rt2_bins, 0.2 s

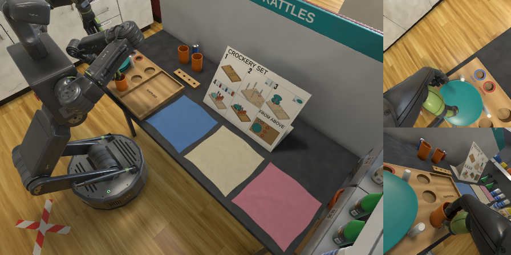R 263 -2 890, 6 -7 -100, 73 -67 9, 0, tips 15 39 124, 23 54 125, 6 54 125, -10 43 56, -22 42 51. L 350 228 969, 11 -64 -76, 1 -77 64, 67, tips 15 -6 125, 21 -88 125, 4 -88 125, -12 -88 122, -27 -90 109. Base. Camera -18 -945 1753, 37 44 -82, 77 -64 0

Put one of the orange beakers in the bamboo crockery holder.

0 128 128 126 128 128 128 255 128 128 128 128 128 128 128 128 128 128 128 128 128 128 128 128 128 128 128 128 128 78 128 128 128 128 128 128 128 128 128 128 128 128 128 128 128 128 128 128
